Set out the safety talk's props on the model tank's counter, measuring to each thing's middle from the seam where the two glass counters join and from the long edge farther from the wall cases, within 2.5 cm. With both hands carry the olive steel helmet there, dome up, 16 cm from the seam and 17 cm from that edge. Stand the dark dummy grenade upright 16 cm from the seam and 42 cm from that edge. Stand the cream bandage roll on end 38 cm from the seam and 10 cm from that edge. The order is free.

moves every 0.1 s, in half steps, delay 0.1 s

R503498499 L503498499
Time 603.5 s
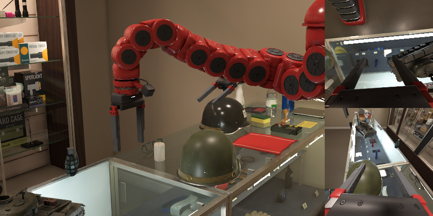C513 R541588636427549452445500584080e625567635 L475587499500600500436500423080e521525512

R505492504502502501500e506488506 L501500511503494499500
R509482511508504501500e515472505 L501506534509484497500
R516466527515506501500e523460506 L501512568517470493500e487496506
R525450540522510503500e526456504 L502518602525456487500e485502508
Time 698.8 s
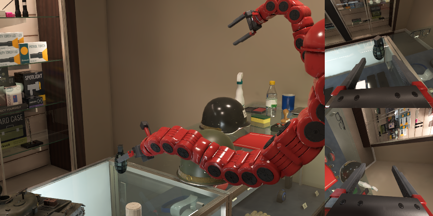C513 R578525701438550561482416551080e643529638 L464634604448550569580500561080e542612532

hold
hold
L487508513
L476520528
L463534549
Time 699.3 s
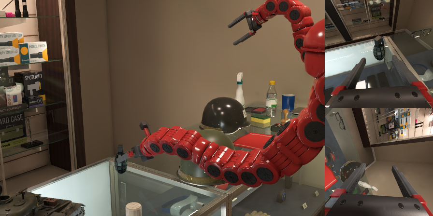C513 R578525701438550561482416551080e643529638 L463634605447550569579500561080e541612532

L452542560500500500497e434460526
L452546560e430450532
L457538553500500500493e432438534
L464532539e435428535
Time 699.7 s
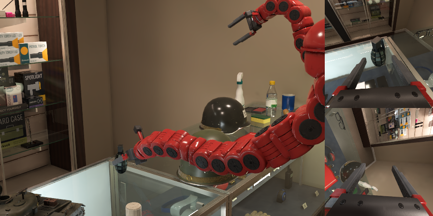C513 R578525701439550561482416551080e643529638 L457641615448550569580500560071e533607535

L470524528
L477514513
hold
L493500496498496499500
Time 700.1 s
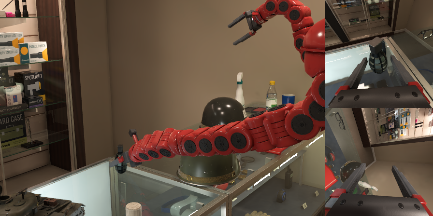C513 R578525701439550561482416551080e643529638 L452646620448550570580500560070e525597541

R501496496 L497494495500496500460
L504496495498498499460
L504496493500500500460
hold
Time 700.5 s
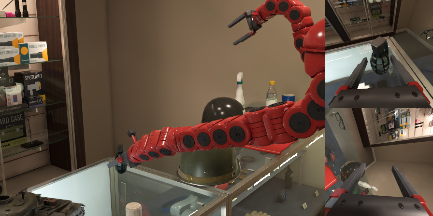C513 R578525701439550561482416551080e643528638 L451646620447550569579500561056e524594542

L506494496500500500460
L506494496500500500490
L506494496500500500490
L506480496500500500490e500500494
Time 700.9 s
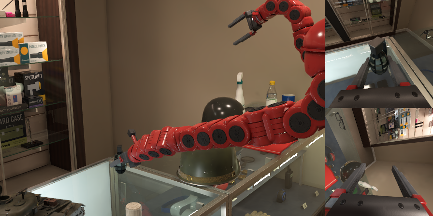C513 R578525701439550561482416551080e643528638 L451646620447550569579500561049e524594542

L505460497e489474488
L503444497e480446485
L504436495e478428484
L503446491e480442489
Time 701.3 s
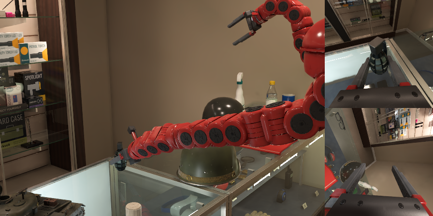C513 R577525701439551561482416551080e643528638 L451642621447550568579500561049e523592541

L505464491e489468494
Le496490499
hold
hold
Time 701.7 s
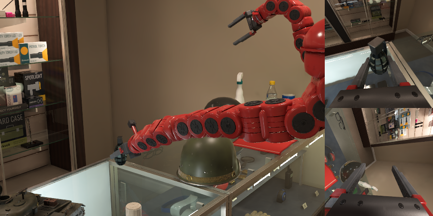C513 R578525701439550561482416551080e643528638 L452637620448550569580500561049e520583539

hold
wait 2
L504494495
L504492495
hold
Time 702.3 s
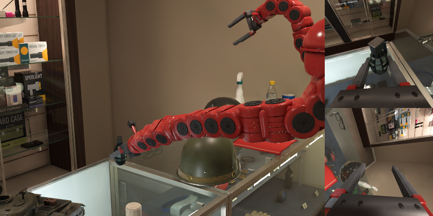C513 R578525701439550561482416551080e643528638 L452637620447550569579500561049e520583539

hold
hold
hold
L493492477502498501500
L481492456502496501500
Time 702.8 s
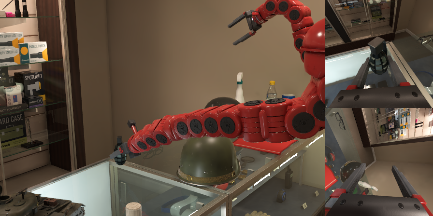C513 R578525701439551561482416551080e643528638 L452636620447550569579500561049e520583538

L465500427502492501500
L459514415500492500500
L465530427
L478540453500496500500
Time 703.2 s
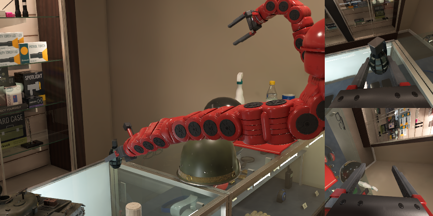C513 R578525701439550561482416551080e643528638 L447638610445550567577500563049e518583533

L489536475
L498536487500498500525
L503522492
hold
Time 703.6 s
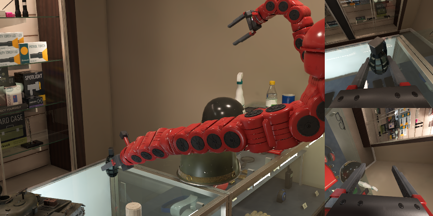C513 R577525701439551561482416551080e643528638 L444644606444550566577500564049e519592530

hold
hold
L503500497
hold
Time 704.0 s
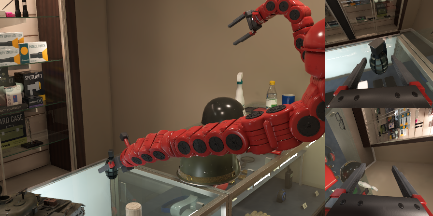C513 R578525700438550561482416551080e643528638 L444645606444550566576500565074e519594530

hold
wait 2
R501494496 L501492496
R501482496e497482501 L501480496e499482504
R501462498e497464501 L503460497e499464504
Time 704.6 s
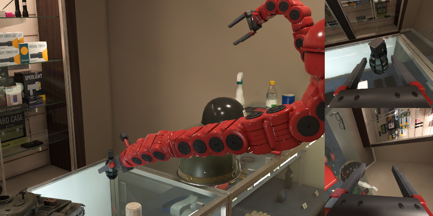C513 R578525701439550561482416551080e643528638 L444645606444550566576500565074e520595530

R501442496e497444501 L504440495e497442501
R501428496e497430501 L504426495e496428499
R501430496e497432501 L504430495e496432501
R501436496e497436501 L505436497e497438503
